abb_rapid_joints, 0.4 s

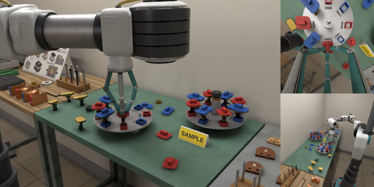R joints 99 68 -98 126 -91 85 -54, 378 -223 112, 3 3 -100, 38 -92 -1, 8, tips 0 -9 199, 11 8 199, -8 5 198. Torso joints 326. Base. Camera -134 -880 496, 63 69 -36, 73 -68 -3
MoveAbsJ [98.9,67.7,-98.1,126.3,-90.6,84.6,-54.1], vmax, fine, tool0;
g_MoveTo 8.4;
Set_thumb [0.0,-8.9,198.8];
Set_index [10.8,7.8,199.2];
Set_middle [-8.0,5.2,198.3];
Set_torso [326.2];
Set_base [0.0,0.0,0.0];

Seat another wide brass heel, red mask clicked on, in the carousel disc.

MoveAbsJ [98.0,67.7,-98.4,126.3,-91.6,83.8,-54.0], vmax, fine, tool0;
g_MoveTo 0.0;
Set_thumb [0.0,0.5,196.2];
Set_index [-1.4,-1.9,194.2];
Set_middle [1.3,0.1,195.0];
Set_base [0.0,0.1,0.0];
